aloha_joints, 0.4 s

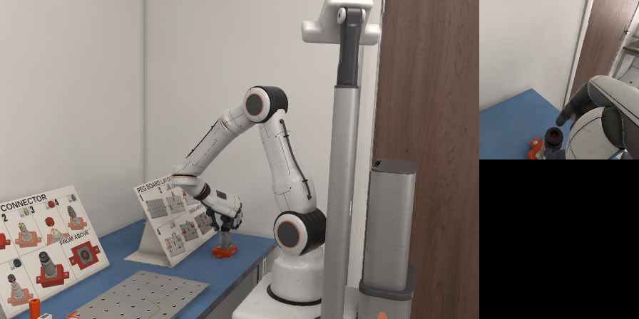R joints 20 16 117 -74 85 145, 424 -345 108, 14 -44 -89, -89 -45 8, 27, tips 21 33 177, 21 100 178, 9 63 104, -14 57 94, -30 55 84. Torso joints 505. Base. Camera -217 1196 614, 36 -92 -15, -93 -36 3
[0.346, 0.287, 2.037, -1.297, 1.483, 2.524, 0.20, 0.021, 0.033, 0.177, 0.021, 0.100, 0.178, 0.009, 0.063, 0.104, -0.014, 0.057, 0.094, -0.030, 0.055, 0.084, 0.505, 0.000, 0.000, 0.000]

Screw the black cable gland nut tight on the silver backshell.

[0.391, 0.175, 2.151, -1.324, 1.258, 2.247, 0.20, 0.021, 0.033, 0.177, 0.021, 0.100, 0.178, 0.009, 0.062, 0.105, -0.014, 0.057, 0.093, -0.030, 0.056, 0.084, 0.505, 0.000, 0.000, 0.000]
